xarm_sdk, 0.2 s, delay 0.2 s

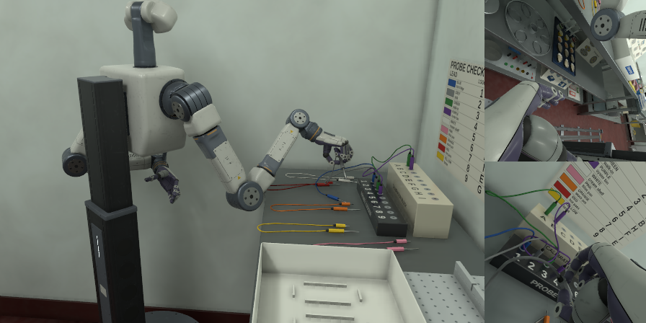R 538 -460 128, 14 -32 -94, 59 -73 34, 2, tips 18 34 106, 19 57 108, 6 46 63, -10 43 56, -22 42 51. L 99 27 15, -83 -55 -3, -51 73 46, 96, tips 15 12 123, 21 -106 124, 4 -106 125, -13 -107 122, -28 -104 102. Base. Camera -656 -1246 591, 64 70 -31, 74 -67 1
right.set_servo_cartesian([537.7, -460.4, 128.0, 160.1, 4.8, 37.0])
right.set_gripper_position(20)
right.move_thumb(17.7, 34.2, 106.4)
right.move_index(19.3, 57.3, 108.4)
right.move_middle(6.2, 45.6, 62.8)
right.move_ring(-10.2, 43.4, 56.1)
right.move_little(-21.7, 41.7, 50.8)
left.set_servo_cartesian([98.6, 27.1, 14.6, 94.3, -62.8, -60.1])
left.set_gripper_position(850)
left.move_thumb(15.0, 12.0, 123.1)
left.move_index(21.1, -105.6, 124.2)
left.move_middle(4.0, -106.2, 125.3)
left.move_ring(-12.6, -106.9, 121.5)
left.move_little(-28.2, -104.4, 102.2)
base.move(0.0, 0.0, 0.0)

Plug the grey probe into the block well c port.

right.set_servo_cartesian([581.5, -507.6, 210.6, 160.3, -14.1, 27.5])
right.set_gripper_position(0)
right.move_thumb(19.4, 48.2, 98.6)
right.move_index(21.5, 44.3, 99.5)
right.move_middle(6.2, 45.6, 61.8)
right.move_ring(-10.8, 43.1, 55.3)
right.move_little(-21.7, 42.7, 49.8)
left.set_servo_cartesian([98.4, 26.8, 14.5, 94.4, -62.8, -60.1])
base.move(0.0, 0.1, 0.0)
